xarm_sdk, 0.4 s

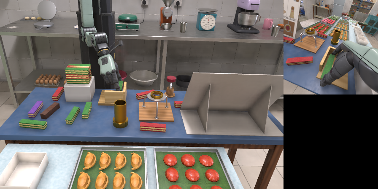R 502 290 73, -5 39 -92, 99 12 0, 75, tips 20 -9 149, 19 117 151, 8 54 76, -13 51 67. Base. Camera 1570 512 602, -88 -8 -47, -11 99 3
arm.set_servo_cartesian([502.0, 289.7, 73.2, 180.0, -23.1, 96.7])
arm.set_gripper_position(553)
arm.move_thumb(19.6, -8.5, 148.8)
arm.move_index(19.5, 117.4, 150.7)
arm.move_middle(7.9, 53.7, 76.3)
arm.move_ring(-13.2, 50.7, 67.4)
base.move(0.0, 0.0, 0.0)

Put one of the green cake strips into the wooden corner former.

arm.set_servo_cartesian([502.3, 293.7, 52.6, 180.0, -23.1, 97.2])
arm.set_gripper_position(440)
arm.move_thumb(19.5, 8.7, 151.8)
arm.move_index(19.7, 103.4, 153.5)
arm.move_middle(7.9, 53.2, 76.6)
